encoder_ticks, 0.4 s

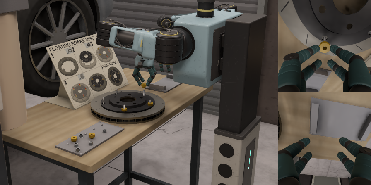R joints 92 78 -99 119 -90 89 -58, 382 -324 968, -10 -2 -99, 17 -99 0, 59, tips 19 -37 131, 19 38 131, -19 37 131, -19 -37 131. L joints 93 -3 -102 86 91 -72 -72, 391 -124 947, 3 -10 -99, 94 33 0, 20, tips 19 18 132, 19 -18 131, -19 -14 131, -19 14 131. Torso joints 735. Base. Camera -565 1375 1546, 52 -78 -35, -84 -55 0
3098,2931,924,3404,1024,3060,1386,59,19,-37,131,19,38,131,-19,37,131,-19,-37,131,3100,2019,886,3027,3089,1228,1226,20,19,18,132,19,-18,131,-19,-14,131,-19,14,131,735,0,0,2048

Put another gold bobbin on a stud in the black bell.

3098,2931,924,3404,1024,3060,1386,58,19,-37,131,19,38,131,-19,38,131,-19,-37,131,3082,2016,872,3021,3073,1243,1226,4,19,15,130,19,-16,130,-19,-15,131,-19,15,131,735,0,0,2048
